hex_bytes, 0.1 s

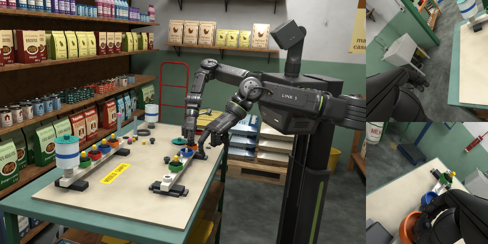R 63 496 1395, -1 100 2, -18 2 -98, 20, tips 13 21 104, 21 53 105, 6 54 106, -8 33 53, -18 33 48. L 109 334 882, 0 100 0, 91 0 42, 69, tips 13 2 105, 20 -80 105, 5 -80 105, -8 -33 55, -18 -33 50. Base. Camera 598, 1 28 96, 100 -5 0

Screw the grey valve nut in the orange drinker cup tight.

7F7804802807807A8DF258008008008008008008008008008017FF7F28058017F280080080080080080024D800800800800800800800800800800800800800800800800800800
